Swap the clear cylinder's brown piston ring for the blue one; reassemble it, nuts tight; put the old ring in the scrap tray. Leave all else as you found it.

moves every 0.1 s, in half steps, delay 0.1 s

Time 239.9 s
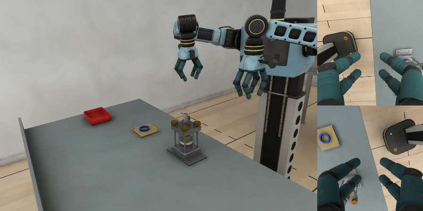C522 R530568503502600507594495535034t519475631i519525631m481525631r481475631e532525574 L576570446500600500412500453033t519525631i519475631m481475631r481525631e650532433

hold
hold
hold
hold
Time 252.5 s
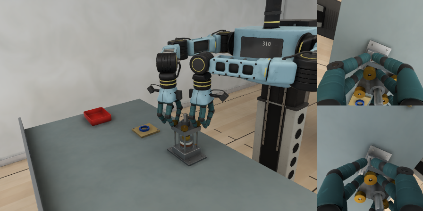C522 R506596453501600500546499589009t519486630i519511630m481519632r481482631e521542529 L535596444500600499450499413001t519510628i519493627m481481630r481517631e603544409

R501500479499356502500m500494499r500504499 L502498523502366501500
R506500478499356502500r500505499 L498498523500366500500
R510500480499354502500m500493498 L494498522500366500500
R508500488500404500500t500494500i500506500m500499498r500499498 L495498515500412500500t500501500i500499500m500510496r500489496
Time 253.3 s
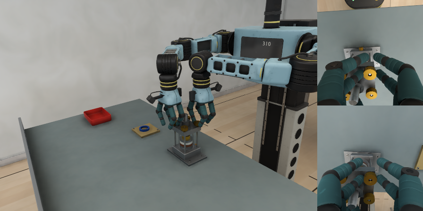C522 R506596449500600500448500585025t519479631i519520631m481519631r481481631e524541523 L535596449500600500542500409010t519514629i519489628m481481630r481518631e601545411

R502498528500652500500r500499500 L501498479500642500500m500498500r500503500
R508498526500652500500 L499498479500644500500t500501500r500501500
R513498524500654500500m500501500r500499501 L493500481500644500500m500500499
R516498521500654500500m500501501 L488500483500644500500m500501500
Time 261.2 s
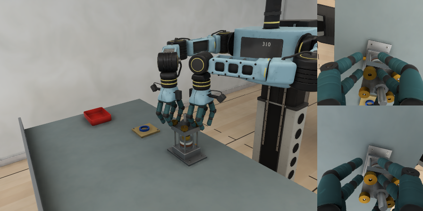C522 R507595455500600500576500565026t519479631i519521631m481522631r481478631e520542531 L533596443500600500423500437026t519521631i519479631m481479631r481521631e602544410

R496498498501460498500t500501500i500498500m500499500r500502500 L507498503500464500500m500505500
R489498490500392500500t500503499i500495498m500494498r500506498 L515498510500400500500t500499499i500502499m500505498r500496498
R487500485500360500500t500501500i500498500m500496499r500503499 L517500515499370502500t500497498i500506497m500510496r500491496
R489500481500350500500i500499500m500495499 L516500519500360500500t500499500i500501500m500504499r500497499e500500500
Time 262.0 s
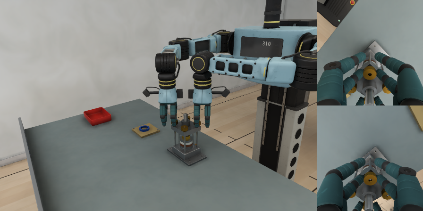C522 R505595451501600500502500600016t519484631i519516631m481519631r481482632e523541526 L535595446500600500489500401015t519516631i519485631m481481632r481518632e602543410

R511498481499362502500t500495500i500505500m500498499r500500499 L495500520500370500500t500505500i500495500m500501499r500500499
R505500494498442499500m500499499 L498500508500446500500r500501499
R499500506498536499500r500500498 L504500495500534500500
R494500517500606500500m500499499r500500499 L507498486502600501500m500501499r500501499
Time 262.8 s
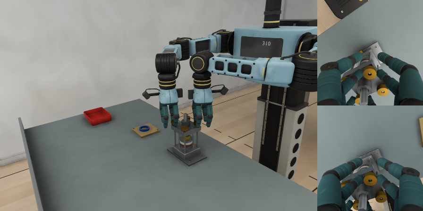C522 R505595451500600500496500600025t519479631i519521631m481520631r481480630e523541526 L535595447500600500495500400025t519521631i519479631m481479631r481520631e602544410

R514498522500654500500r500499501 L491500482500644500500
R517500519501654498500m500501500 L485500484500644500500m500499500
R517500515501638498500t500505500i500495500r500503501 L485500489500628500500t500495500i500504500r500496500
R508500506501558498500m500501501r500504500 L495498496499552502500
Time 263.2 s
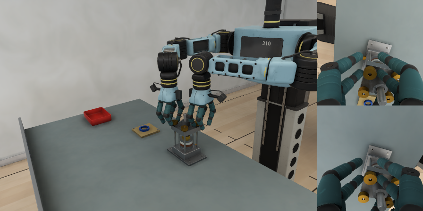C522 R507595455500600499574501568025t519479631i519521631m481520630r481479631e520542531 L533595443500600500424500435025t519521631i519479631m481479631r481521631e602543410

R496498498500464500500t500501500i500499500m500500501r500501500 L507498503499466502500i500504500r500496500
R489498490500394500500t500504498i500494498m500493498r500507498 L515498510499402502500t500498499i500503499m500504499r500496499
R489498486500362500500t500507497i500490496m500487496r500512496 L517498515500372500500t500495498i500507498m500510498r500492497
R491498482499350502500t500509497i500487495m500484495r500514495 L515498520500362500500t500493497i500511496m500514496r500487495
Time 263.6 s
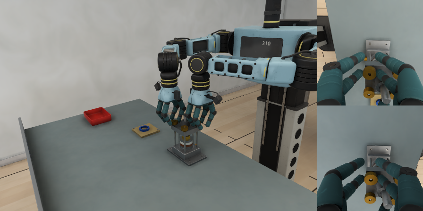C522 R507595455500600500577500564018t519483631i519517631m481521631r481482631e520542531 L533595443500600500422500438016t519516631i519483631m481479631r481518631e602543410

R494498480499348502500 L511500523500358500500
R499498479499346502500i500495498 L507498523500356500500m500513496
R504498478499346502500t500493502i500509504m500497500r500502500 L502498523500356500500
R508498479499346502500t500493503 L498498523500356500500e488500512
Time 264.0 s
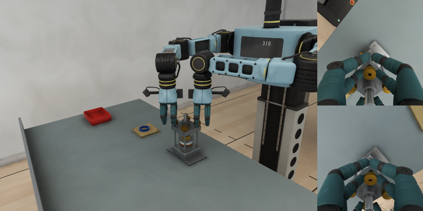C522 R505595451500600500502500600000t519491628i519506627m481519631r481483631e523541526 L535595446500600500489500401000t519509628i519493627m481481630r481517631e602544410

R510498483499362502500t500489502i500514504m500501500r500497500 L494500522500372500500t500512503i500485504m500498501r500504501e488498512
R504500495500442500500i500510502m500501500r500497500 L497500510500446500500
R499500506500536500500r500497500 L504498497500532500500m500498501r500505501
R494500517500606500500m500501500 L507498486500598500500m500498500r500503500
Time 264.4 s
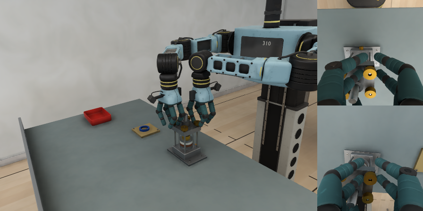C522 R506595448500600500435500576021t519481631i519518631m481520631r481480631e525541523 L534595449500600499554499416016t519517630i519485630m481480631r481520631e600544411

R496498522500638500500 L507498481500630500500m500499500r500501500
R499498526500650500500r500500499 L503498479500640500500r500499500
R503498526500652500500 L499500479500642500500
R508498526500654500500 L494500480500642500500m500501500
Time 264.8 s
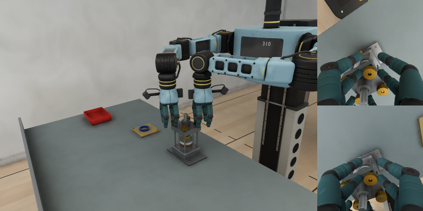C522 R505595451500600500496500600025t519479631i519521631m481521631r481478631e523541526 L535595447500600500495500400026t519521631i519479631m481478631r481522631e602543410

R513500524500654500500 L491500482500644500500
R519500520500654500500r500500501 L487498485500644500500
R519500516500638500500t500504501i500495500m500495500r500504501 L485498489500628500500t500495500i500504500m500505500r500495500
R510498507500558500500 L495498496498554499500m500501500
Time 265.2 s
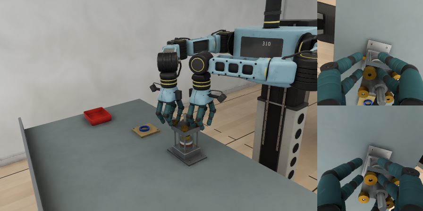C522 R507595455500600500574500567025t519479631i519521631m481521631r481479631e520542531 L533595443500600500424500435026t519521631i519479631m481479631r481521631e602543410

R496498498501464498500t500504500r500505500 L507498503497466501500i500505500
R489498490501394498500t500501499i500497499m500495498r500504498 L515500510499402502500t500499499i500502499m500505498r500496498
R487500485500362500500t500501500i500499500m500496499r500503499 L517500515499370502500t500497498i500506497m500511496r500491496
R489498481499350502500r500503499 L516500519500360500500t500494497i500510496m500515495r500486494
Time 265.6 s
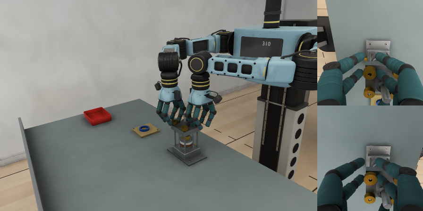C522 R507595455500600500577500564017t519483631i519516631m481519632r481482632e520542530 L533595443500600500422500438017t519516631i519483631m481479632r481519632e602543410

R492498479499348502500m500495499r500504500 L512498521500358500500
R500498478499346502500 L507498523502358501500
R504498478499346502500m500494499r500505500 L502498523502356501500
R508498479500346500500m500493498r500505499 L498498523502356501500i500501500
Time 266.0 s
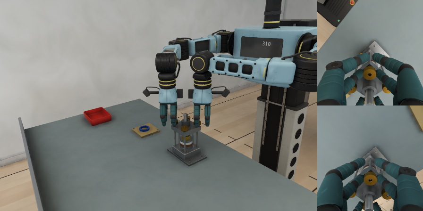C522 R505595451500600500502500600016t519484631i519516631m481519632r481482632e523541526 L535595446500600499489499401003t519511628i519492627m481481631r481517631e602544410

R510498483500360500500t500495500i500505500m500498498r500500499 L494498522500370500500
R505500494500440500500m500499498 L497498510500444500500t500503501i500497501m500510497r500491497
R499500506497530501500r500499498 L504498497500528500500t500507502i500491503m500503499r500498499
R494500517497600501500m500499499 L506498487500592500500t500510503i500487504m500498500r500503500
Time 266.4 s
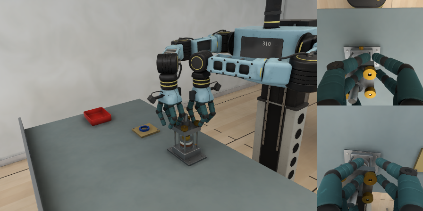C522 R506595448500600500435500576022t519480631i519519631m481519631r481481632e525541523 L534595449500600500555500416002t519511628i519493627m481481631r481518631e601545411

R494498522500632500500r500499499 L507498481500622500500r500503500
R500498524500642500500m500500499 L505498480500632500500m500498500r500503500
R504498524500644500500 L501498480500634500500
R508498524500646500500m500500499 L496500480500634500500i500498500
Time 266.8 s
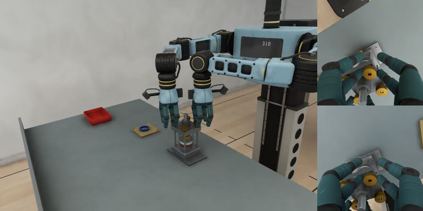C522 R505595451500600500492500600026t519479631i519521631m481520631r481479630e523541526 L535595447500600500499500400023t519520631i519481631m481479631r481520631e602544410

R511498523501646498500m500500501r500499501 L493500483500636500500
R515498520501646498500m500501501 L489500486500636500500
R518500518501638498500t500505500i500495500m500502501r500503501 L488498488499628502500t500495500i500505500m500505500r500496500
R515500511500598500500r500505500 L491498491499590502500i500505500
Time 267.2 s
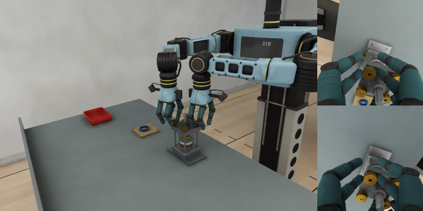C522 R506595454500600500568500574026t519479631i519521631m481521631r481479631e521542530 L534595444500600500430501428025t519521631i519479631m481479631r481521631e602544410

Rt500501500i500499500m500499500r500501500 Lm500505500r500496500
Rt500504498i500494498m500492498r500506498 Lt500499499i500502499m500503499
Rt500507497i500490496m500487496r500511496 Lt500497498i500506498m500508497r500493498
Rt500509497i500488495m500486496r500514495 Lt500494497i500510496m500513495r500489496
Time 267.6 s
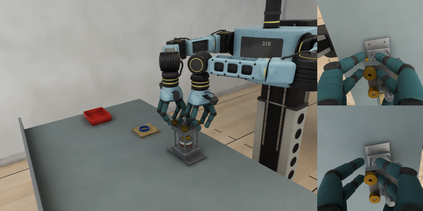C522 R508595456500600500592500539019t519483631i519517631m481520631r481481631e520542532 L532595442500600500408500460016t519516631i519484631m481481632r481519631e602543410

Rt500506498m500487496 Lt500494498i500510496m500513495r500488495
Ri500495498
Ri500498500 Li500503499r500489496
Rt500493503i500510505m500497501r500502501
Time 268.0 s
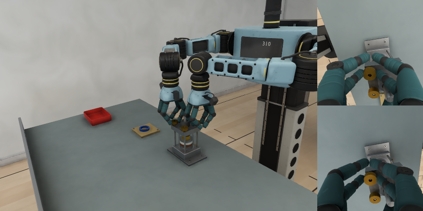C522 R508595456500600500592500539000t519491628i519506626m481518630r481483631e520542532 L532595442500600500408500461001t519510628i519493627m481482631r481517630e602543410

R499498502500492500500 L503498504500492500500t500506503i500490504m500503500r500498501
R495498497500454500500m500496500r500503500 L508498506500458500500
R490500493500410500500m500495500 L513498511500418500500m500504500e501492498
R488500488500378500500m500494499r500504499 L515500514500386500500m500505500r500496500e501494498
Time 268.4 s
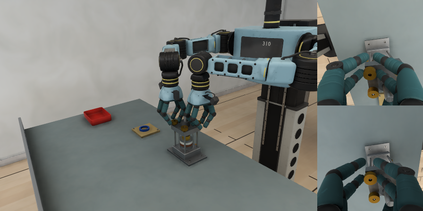C522 R508595455500600500589500546014t519485631i519514631m481519632r481482632e520542531 L533595443500600500411500455009t519514630i519488629m481481631r481518632e602543410

R487500485500364500500r500505499 L514500518500372500500m500506499e500500500
R491500482499358502500m500493499 L511500519500368500500r500495499
R494500480499356502500m500493498r500506498 L508500521500366500500m500507499
R499500479499356502500m500492498 L505500522500366500500m500507498r500494498
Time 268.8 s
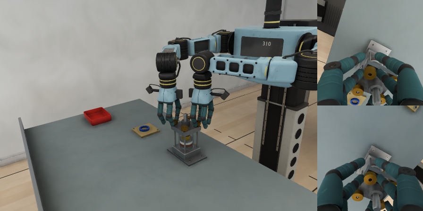C522 R506595453501600500537500593016t519484631i519516631m481518632r481482632e522541528 L535595445500600500458500409015t519516631i519484631m481481632r481518632e603543409

R503500479499356502500m500492497 L500500522501366498500m500508498r500494498
R508500479500356500500r500507498 L496500522501366498500m500508497r500493498
R510500483498370499500t500495500i500505500m500497497r500502498 L493500519500380500500t500505500i500495500m500503497r500498498
R505500494498448499500m500498497r500501498 L497500507500452500500m500502497r500499498
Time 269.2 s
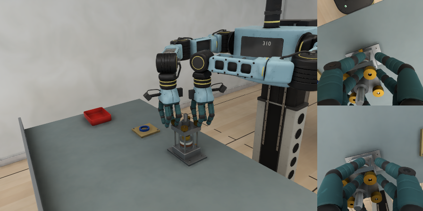C522 R506595449500600500458500591016t519484631i519516631m481518632r481482632e524541524 L535595448500600500532500405015t519516631i519484631m481482632r481518632e601544411

R497500507499538502500 L503500495502536501500
R494498517499608502500m500498498r500501498 L507500486502600501500t500502500m500502498r500499498
R496498522500640500500m500499499 L507500481500630500500m500501499
R501498525500650500500r500501499 L503498479500640500500r500500499
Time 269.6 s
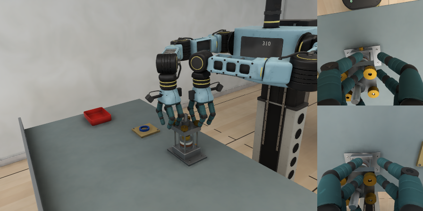C522 R505596449500600500456500590025t519479631i519520631m481518630r481480631e524541524 L535595448500600500534500406025t519520631i519480631m481481630r481519631e601544411

R505498527500652500500m500499500 L501498479500642500500
R510498525500654500500m500499500r500500499 L496498480500644500500m500501500
R514498522500654500500r500501500 L492498480499644502500m500501500r500501500
R517498519501654498500m500499500r500500501 L485498484499644502500r500501501
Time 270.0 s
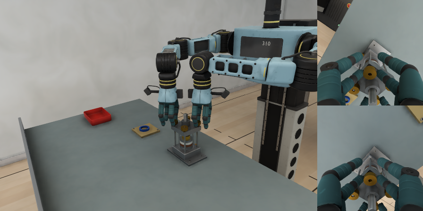C522 R505595453500600500538500592026t519479631i519521631m481520630r481480630e521541529 L535595445500600500456500410025t519521631i519479631m481480630r481520630e603543409

R517498515501638498500t500505500i500495500m500496500r500502501 L485500489499628502500t500495500i500504500m500499500r500498501
R507500508501558498500m500501501r500503501 L495500496498554499500m500498501
R496500498500464500500t500499500i500501500r500499501 L507500503498466499500r500496501
R489500490500394500500m500501500 L515498510500400500500t500499499m500502500r500498500
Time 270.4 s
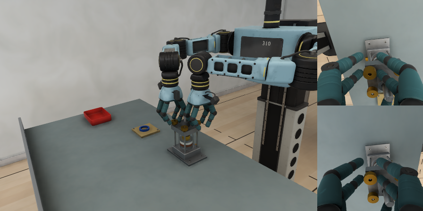C522 R508595456500600500590500543020t519482631i519518631m481520631r481480631e520542532 L532595443500600500409500458020t519518631i519481631m481479631r481519631e602543410

R487500485500362500500r500498500 L517498515499370502500t500496498i500505498m500508498r500493498
R491498482499350502500 L516498519500362500500t500494497i500510496m500513496r500488495
R494498480499348502500 L512498521500358500500t500494497i500510496m500512496
R500498478499346502500 L507500523500358500500t500499499i500504498m500508497r500493497e496498505
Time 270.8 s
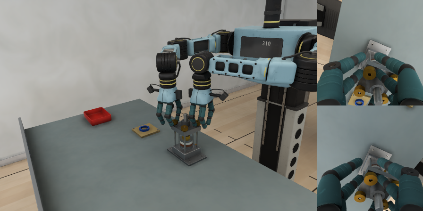C522 R505595453501600500544500590026t519479631i519521631m481521631r481479631e521542529 L534595444500600500451500413011t519513630i519486629m481481631r481517631e603544409

R504498478499346502500 L501498525500356500500t500506502i500494502m500502500r500499500
R510498480499346502500 L497498525500356500500t500510503i500488504m500498501r500504501
R510498483500362500500 L494498522502370501500
R505498494500440500500 L499500511500444500500t500505501m500498500r500504500
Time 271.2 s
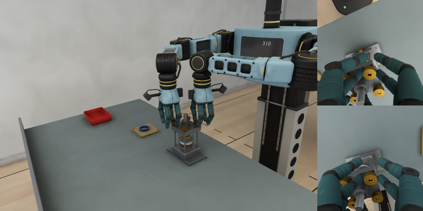C522 R506595449500600500460500591026t519479631i519521631m481521631r481479631e524541524 L535595448500600499530499404013t519516630i519486629m481480631r481518631e601543411

R499498506500530500500 L506500496500528500500i500496501m500499500
R494498517500600500500 L509500486500592500500i500498500
R494498522500632500500 L507498481500622500500r500499500
R500500524500642500500 L502498481500632500500r500499500
